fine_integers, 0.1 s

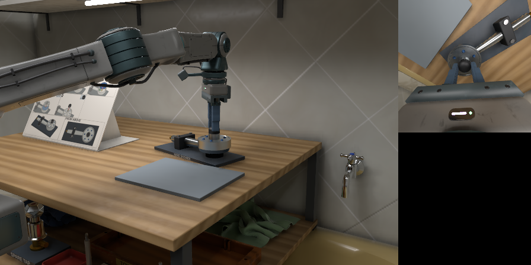R 706 -229 102, -1 2 -100, 72 69 1, 31. Base. Camera -239 -764 329, 83 51 -22, 52 -85 -2
70608,-22904,10184,-12315,-28768,-198,3079,0,0,0

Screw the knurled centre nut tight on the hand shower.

70747,-22798,10278,-15619,-27133,-220,2653,6,0,6
